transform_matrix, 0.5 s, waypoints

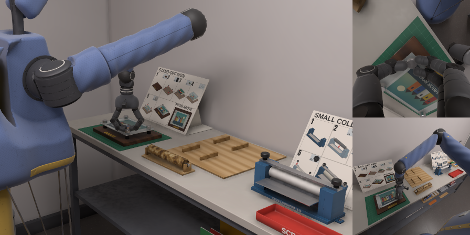R 592 95 62, 0 0 -100, -65 76 0, 13, tips 0 -19 158, 15 16 160, -15 15 160. Camera -678 -1639 766, 64 71 -29, 74 -67 1
matrix: -0.763 -0.647 0.000 0.592 -0.647 0.763 0.002 0.095 -0.001 0.002 -1.000 0.062; gripper: 0.013; thumb: 0.000 -0.019 0.158; index: 0.015 0.016 0.160; middle: -0.015 0.015 0.160

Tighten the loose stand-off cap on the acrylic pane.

matrix: -0.968 0.253 0.000 0.591 0.253 0.968 -0.001 0.096 0.000 -0.001 -1.000 0.062; gripper: 0.000; thumb: 0.000 -0.016 0.156; index: 0.015 0.012 0.158; middle: -0.015 0.012 0.158
